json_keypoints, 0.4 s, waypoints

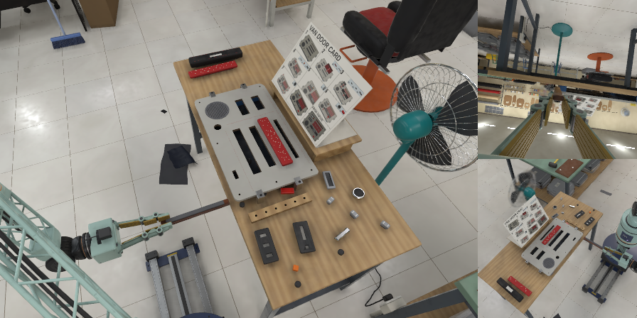R 464 -80 29, 0 -100 -7, 100 0 0, 25. Base. Camera -21 -177 1036, 53 -21 -82, -36 -93 0
{"arm": {"points": [464.1, 39.5, 38.2, 441.9, -80.2, 29.6, 486.6, -80.2, 29.4]}, "base": [0.0, 0.0, 0.000]}

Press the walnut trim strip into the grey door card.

{"arm": {"points": [463.0, 23.0, 39.1, 448.2, -96.7, 30.6, 478.4, -96.6, 30.5]}, "base": [0.1, 0.0, 0.000]}
